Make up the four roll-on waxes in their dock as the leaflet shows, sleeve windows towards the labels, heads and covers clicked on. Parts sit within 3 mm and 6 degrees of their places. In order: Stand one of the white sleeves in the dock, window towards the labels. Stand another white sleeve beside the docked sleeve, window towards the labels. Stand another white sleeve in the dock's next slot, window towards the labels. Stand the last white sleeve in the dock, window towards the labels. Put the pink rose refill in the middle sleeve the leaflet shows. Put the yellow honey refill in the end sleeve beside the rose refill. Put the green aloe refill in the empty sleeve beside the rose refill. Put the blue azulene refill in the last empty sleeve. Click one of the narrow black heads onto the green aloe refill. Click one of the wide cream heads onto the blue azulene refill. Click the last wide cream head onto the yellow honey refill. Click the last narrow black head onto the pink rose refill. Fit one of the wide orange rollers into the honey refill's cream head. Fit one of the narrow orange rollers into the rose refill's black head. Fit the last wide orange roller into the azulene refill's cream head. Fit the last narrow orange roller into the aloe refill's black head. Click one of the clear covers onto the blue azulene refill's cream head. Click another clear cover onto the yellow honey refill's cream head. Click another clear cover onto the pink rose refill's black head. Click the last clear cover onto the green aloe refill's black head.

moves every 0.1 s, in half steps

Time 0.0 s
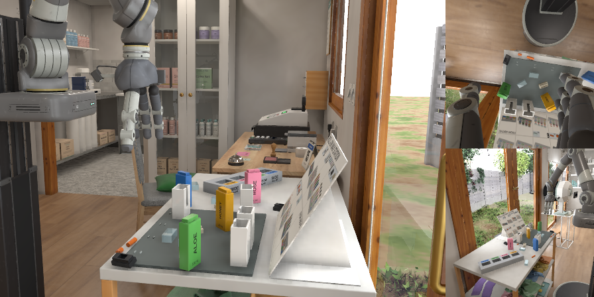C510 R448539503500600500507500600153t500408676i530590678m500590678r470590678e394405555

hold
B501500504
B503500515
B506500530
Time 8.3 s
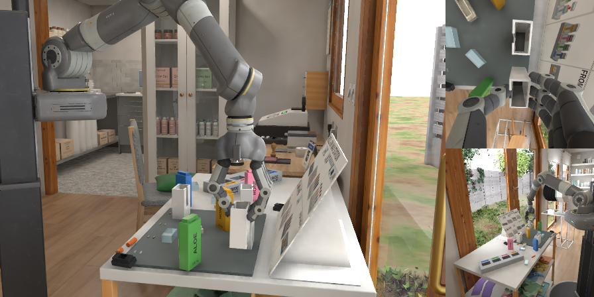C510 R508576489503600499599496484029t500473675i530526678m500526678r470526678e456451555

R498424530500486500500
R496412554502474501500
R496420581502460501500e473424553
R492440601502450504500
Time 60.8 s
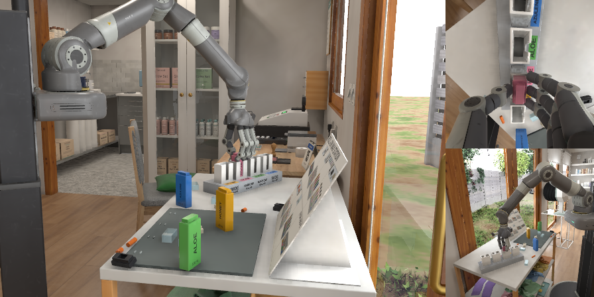C510 R513579660503600495573495431026t500474676i530522678m500523678r470522678e439443652

R498502499t500495500i500506500m500506500r500507500
Rt500494500i500506500
R500500500t500496500
hold
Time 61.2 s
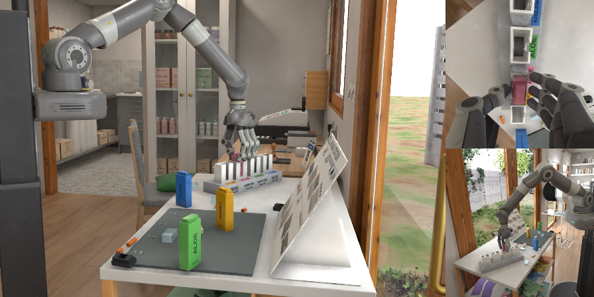C510 R512579660503600495573495431036t500469676i530528678m500528678r470528678e439443652

hold
hold
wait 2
R500478500
R500454494t500498500i500502500m500502500r500502500
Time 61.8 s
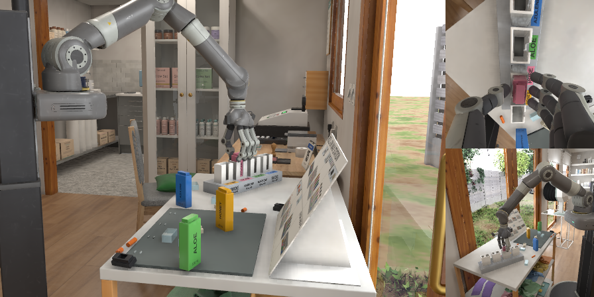C510 R513577660503600495573495431037t500469676i530529678m500529678r470529678e438442652

R496442465500494500500
R492446430500488500500m500502500
R489462402502478501500
R487480386500466503500e508458436
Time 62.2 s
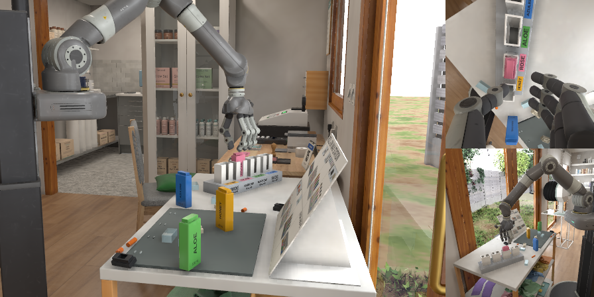C510 R511566646504600496579495439041t500467676i530531678m500531678r470531678e436431643

R486490380500460503500
R487494383500456503500
R486496380500456503500
R486500380500456503500
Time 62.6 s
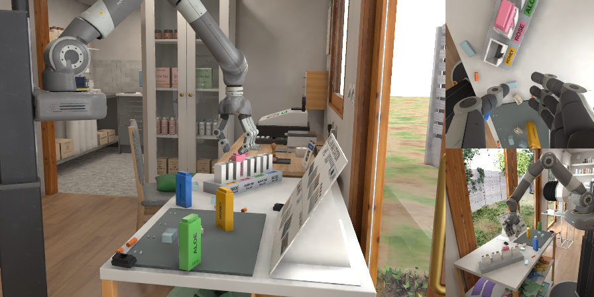C510 R508565620503600498595496468041t500467676i530531678m500531678r470531678e439423626

R485502382500454503500
R485502382500454500500
R487500383500456500500
R486502380502456501500
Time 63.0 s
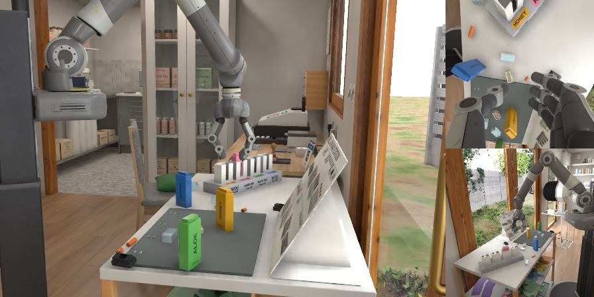C510 R505565594504600499600496502041t500467676i530531678m500531678r470531678e441420607

R486504380502454501500
R486506380500454500500
R487506383500456500500
R487508383500458500500
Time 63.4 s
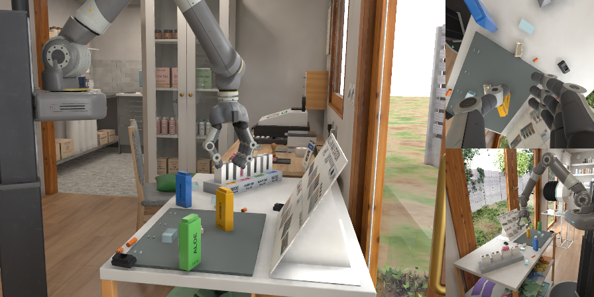C510 R502566568503600501593497536041t500467676i530531678m500531678r470531678e442420587

R487512383500466500500
R487516392500476500500
R489518420500486500500
R495518451500494500500
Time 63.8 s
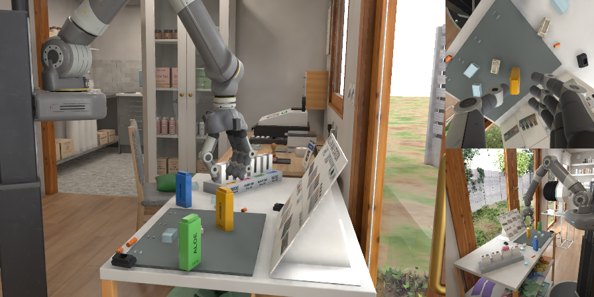C510 R499570545503600502584497554041t500467676i530531678m500531678r470531678e442423571

R498512477
hold
R499500502
hold
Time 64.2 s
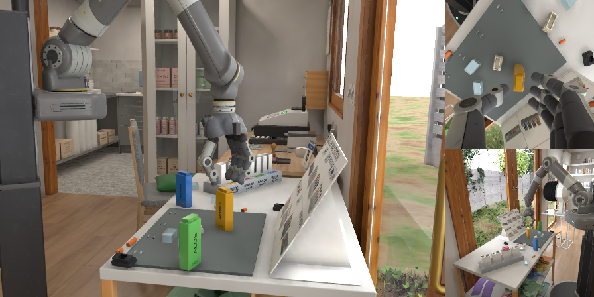C510 R499571542503600502584497555041t500467676i530531678m500531678r470531678e442425569

hold
hold
R500522500
R500542500
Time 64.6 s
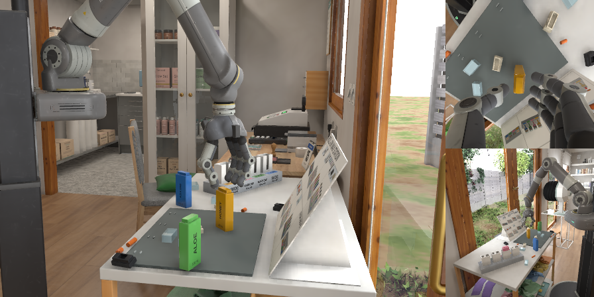C510 R499574542502600502584497555041t500467676i530531678m500531678r470531678e443426569

R500550500
R500542500498502499500
R500524500
hold
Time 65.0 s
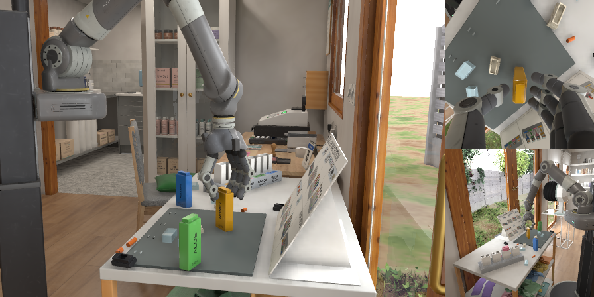C510 R499582542503600501584497554041t500467676i530531678m500531678r470531678e447431567

R500500500
Rt500504500i500496500m500495500r500496500
Rt500505500r500495500
Rt500505500i500496500m500495500r500495500
Rt500505500i500496500m500495500r500495500
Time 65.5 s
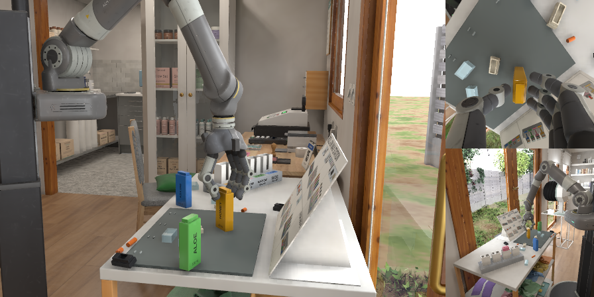C510 R499582542503600501584497554033t500471676i530527678m500526678r470527678e447431567

Rt500505500i500496500m500495500r500495500
Rt500505500i500496500m500495500r500495500
Rt500505500i500496500m500495500r500495500
Rt500499500i500496500m500499500r500495500
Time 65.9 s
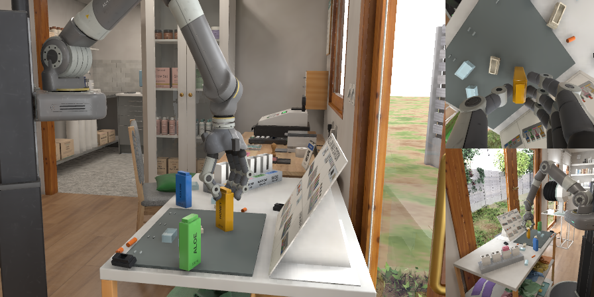C510 R499582542503600501584497554024t500475676i530522678m500522679r470521678e447431567

Rt500499500i500496501r500499500
Ri500496500
Rt500501500i500501500m500499500r500499500
Rt500510497i500497498m500494498r500494498
Rt500518494i500492497m500490497r500490497
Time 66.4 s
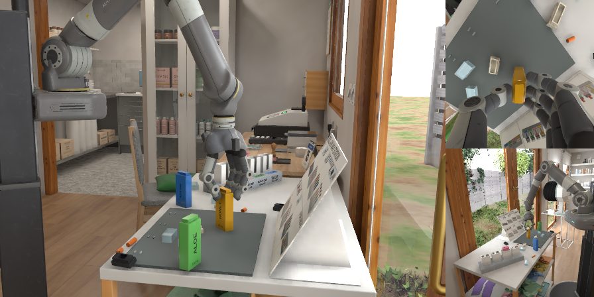C510 R499582542503600501584497554024t500474676i530521678m500521678r470520678e447431567

R499498502t500524490i500488495m500487495r500487495
R499480502i500488496
R500460500m500487496
R500452500
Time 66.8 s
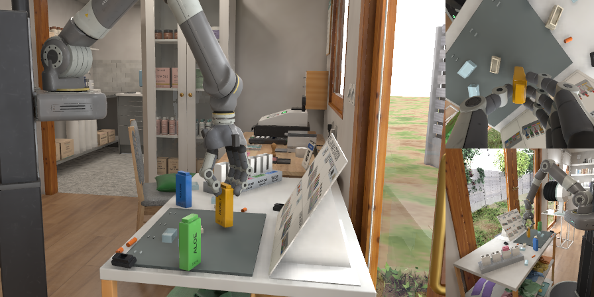C510 R499578542503600501584497554021t500476675i530520677m500520678r470519678e445428568

R500458500
R500474500
hold
hold
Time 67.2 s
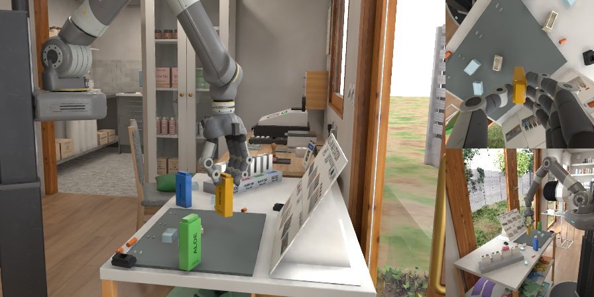C510 R499572542503600501584497554021t500476675i530520678m500521678r470519678e442425569

hold
R502486520500502500500
R501470545500506500500
R499464578497518500500
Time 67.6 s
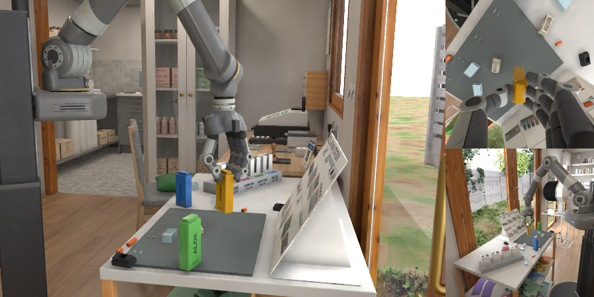C510 R499569547503600501585497552021t500476675i530520678m500520678r470519678e441422573

R497466605496532499500
R499470615496540499500
R499472612494544500500
R498476607493546499500
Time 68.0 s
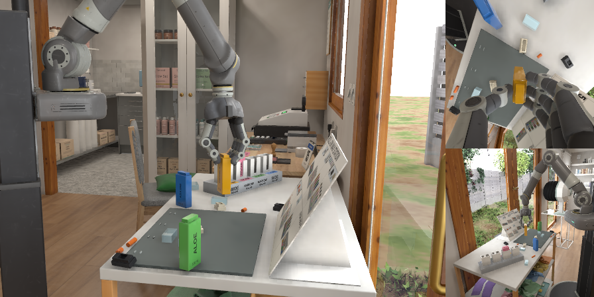C510 R499562570504600497597497526021t500476675i530520678m500520678r470519678e438416592

R500478608494546498500
R499478609495546496500e475492597
R497480608495546496500e473496596
R497482611495546496500e472502589
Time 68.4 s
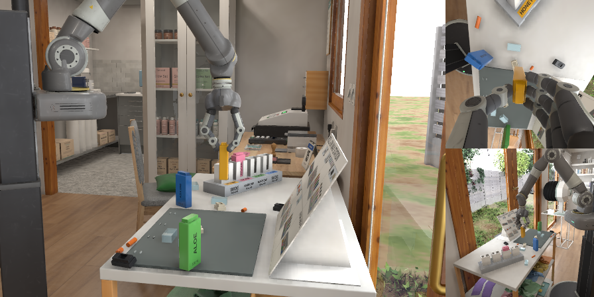C510 R498557594504600491599495490021t500476675i530520678m500520678r470519678e432414613

R499482612494546495500e468506586
R499482612494548495500
R499482618492550494500
R500482623494550492500
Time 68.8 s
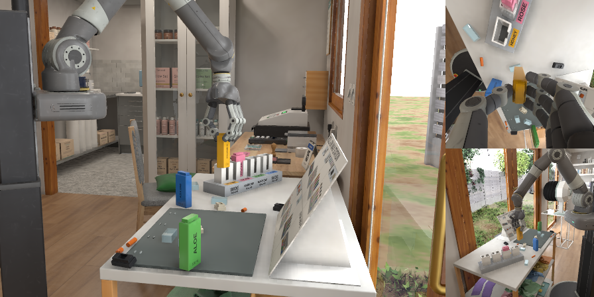C510 R498553619504599485589489455021t500476675i530520678m500520678r470519678e425416633

R498486625497544492500
R498492619495534493500
R499502594495520496500
R499510562500508497500
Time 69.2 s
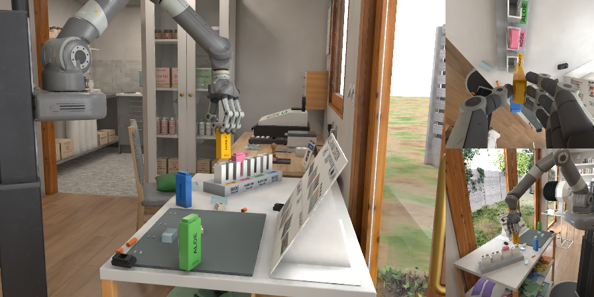C510 R498552644505598480574483434021t500476675i530520678m500520678r470519678e418422649

R499510528
hold
hold
hold
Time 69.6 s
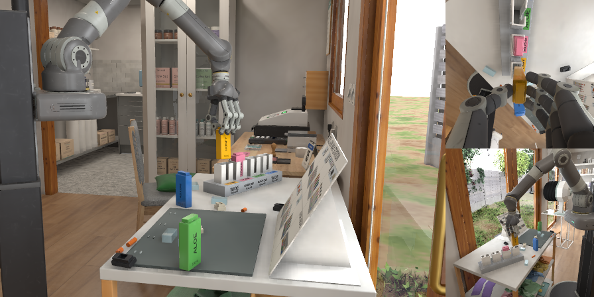C510 R498553648505598481573483434021t500476675i530520678m500520678r470519678e418423650

hold
hold
hold
R500496500
hold
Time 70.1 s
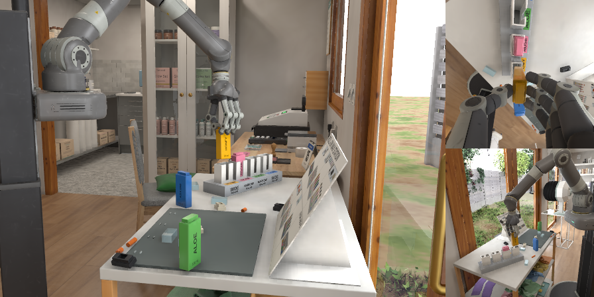C510 R498553648505598481573483434021t500476675i530520678m500520678r470519678e418423650

hold
hold
R501510498499502502500
R500518500t500521492i500488496m500486495r500487496
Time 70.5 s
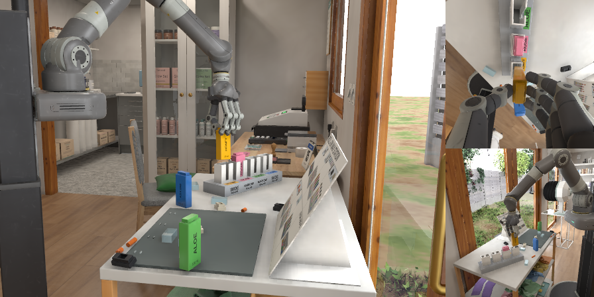C510 R498554648504598480573483433021t500476675i530520678m500520678r470519678e419424650

R500518500499500502500
R500512503
R502506507
R504504511
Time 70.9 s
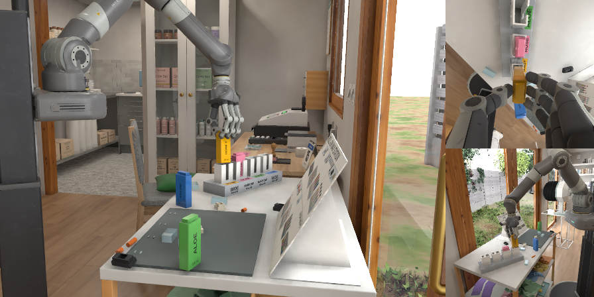C510 R498557649504598480573483433021t500476676i530520678m500520678r470519678e420426652

R504504501510500501500
R502506486517500501500
R502506473521500503500
R501510474520500501500
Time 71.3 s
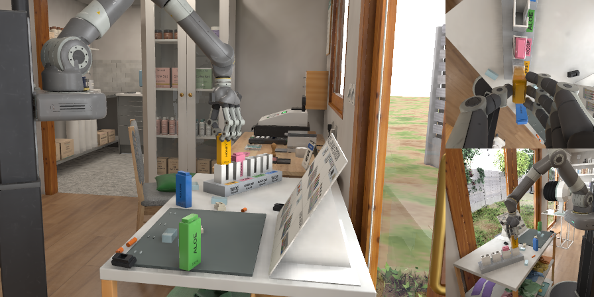C510 R499559646503600492573492432021t500476676i530520678m500520678r470519678e424423645

R500516484513500500500
R501526493
R500544497
R500558500
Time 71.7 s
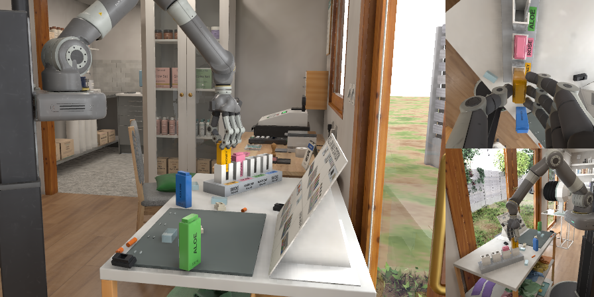C510 R499567645502600495573495432021t500476676i530520678m500520678r470519678e429425642

R500560500
R500554497
R498542499
R500528500
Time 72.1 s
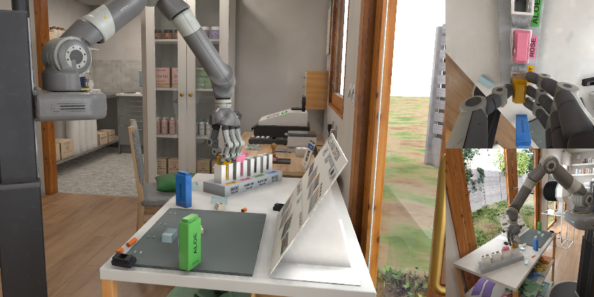C510 R499578645502600495573495432021t500476676i530520678m500520678r470519678e435431645

R500514500
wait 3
Rt500511497i500494499m500493498r500493498
Rt500499500i500499500m500499500r500499500
Rt500498500i500501500m500501500r500501500
Rt500498500i500503500m500503500r500503500
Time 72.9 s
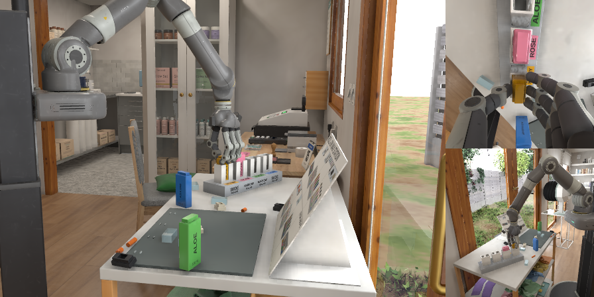C510 R499578645503600496573495432024t500474676i530520678m500521679r470519679e435432645

Rt500497500i500504500m500504500r500504500
Rt500494500i500508500m500508500r500510500
Rm500506500
Rt500498500r500506500
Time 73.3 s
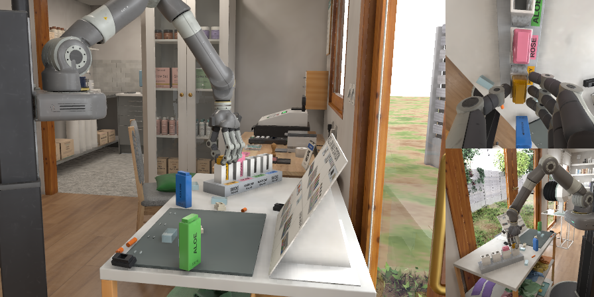C510 R499579645503600496573495432035t500469676i530527678m500528679r470527679e435432645

hold
hold
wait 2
R500476500
R500452494t500498500i500502500m500502500r500502500
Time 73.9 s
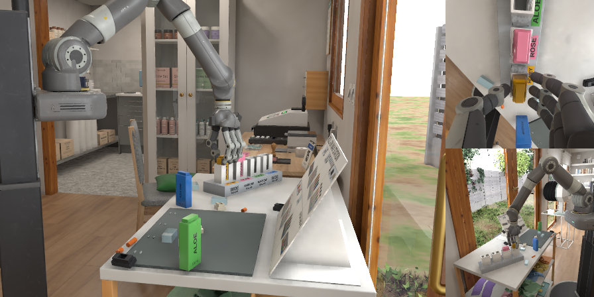C510 R499577645503600496573495432037t500469676i530529678m500529679r470529679e434431645

R496440462
R493442425
R488458397502498501500
R487476383500496503500
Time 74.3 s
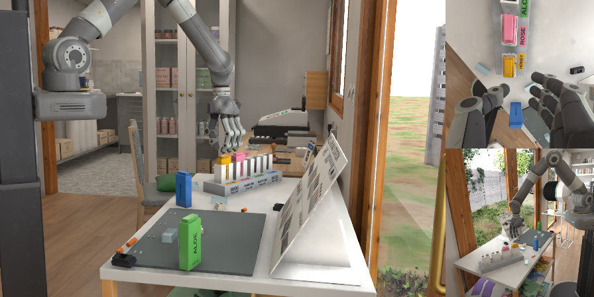C510 R497565631503600496573495432040t500467676i530531678m500531679r470531679e430421635

R486486378499494502500
R486492378500494500500
R483494378500494500500
R485496376499494502500
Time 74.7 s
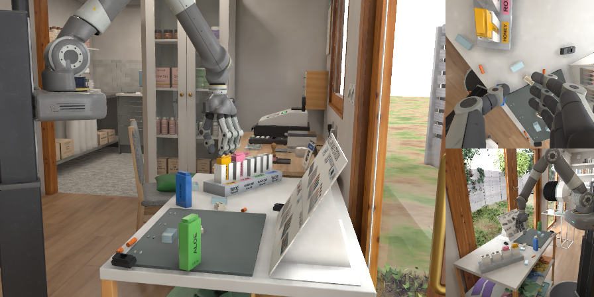C510 R494563603503600497577495436041t500467676i530531678m500531679r470531679e432416620

R486500378499494502500
R488502379500494500500
R486502378500494500500
R485502376500494500500
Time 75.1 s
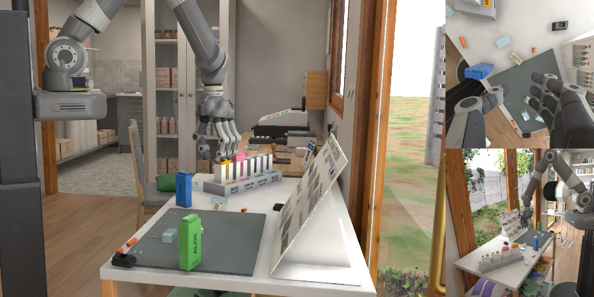C510 R491563576503600497580496440041t500467676i530531678m500531679r470531679e435415604

R485502379500494500500
R483504378500494500500
R485504376500494500500
R486504378500494500500
